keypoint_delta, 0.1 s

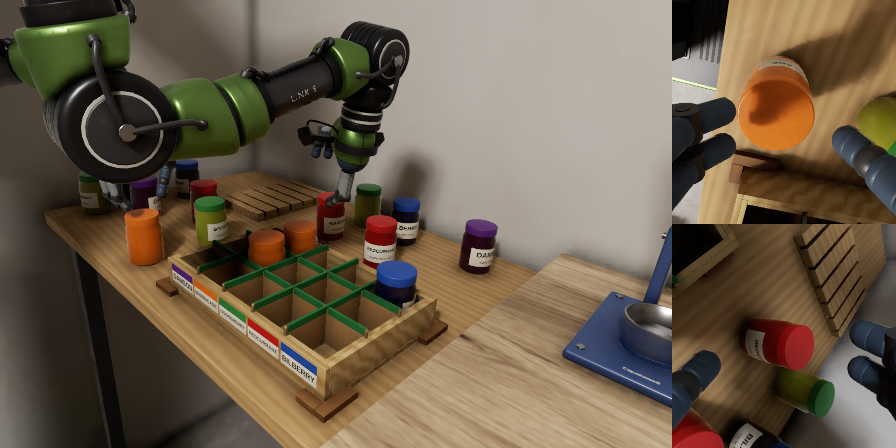R -4 217 752, -31 68 67, -20 -73 65, 75, tips 0 -47 146, 12 46 146, -12 45 147. L -317 259 727, 0 100 0, 56 0 83, 56, tips 0 37 145, 12 -36 147, -12 -36 146. Base. Camera 380, 2 38 93, 100 -5 0

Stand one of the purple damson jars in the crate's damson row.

R549489515525516468485531478t500500500i500500500m500501500 L500500500502500504497500496t500500500i500500500m500500500 B500500500
